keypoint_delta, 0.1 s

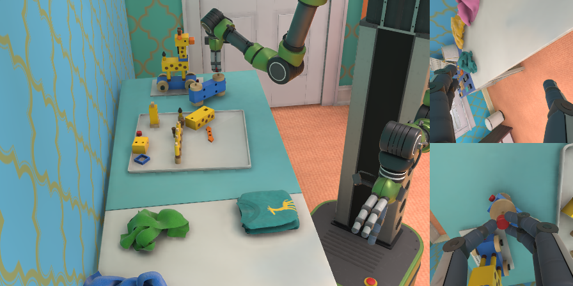R -23 900 1887, 0 100 0, -10 0 -100, 10, tips 0 -14 145, 12 13 146, -12 12 146. L 328 851 854, -45 66 -59, 40 75 53, 126, tips 0 75 145, 12 -74 147, -12 -74 147. Base. Camera 1029, -2 56 83, 100 4 0

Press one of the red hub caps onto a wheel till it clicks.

R502503500499500489501499508t500517492i500485494m500485493 L500500500 B500500500
